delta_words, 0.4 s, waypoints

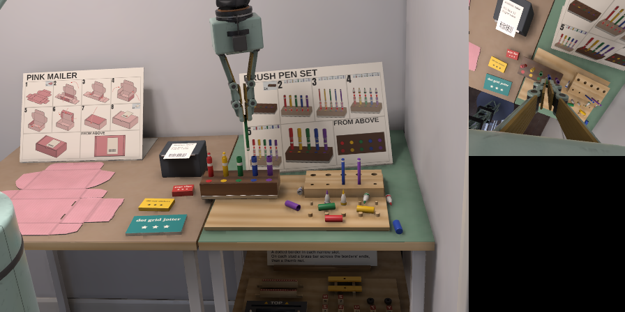R -18 501 1526, 2 100 0, 99 -2 13, 6. Base. Camera 1519, -3 38 93, 100 9 0

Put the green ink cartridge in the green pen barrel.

R left 24 down 11 away 6 cw 1 tipleft 1 close 6 B500500500
